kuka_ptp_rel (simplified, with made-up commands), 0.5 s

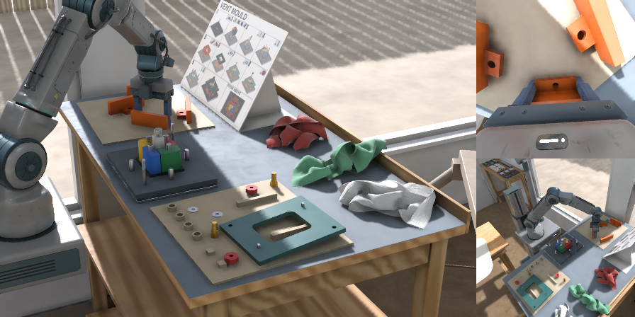R joints -23 35 20 93 -14 54 8, 491 334 869, 0 0 -100, 65 -76 0, 79. Torso joints 427. Base. Camera -124 -1539 1674, 38 82 -43, 91 -43 0

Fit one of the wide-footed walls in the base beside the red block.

PTP_REL {A1 0.95, A2 -3.91, A3 0.02, A4 -1.19, A5 2.13, A6 4.86, A7 1.20}
GRIP(69.2)
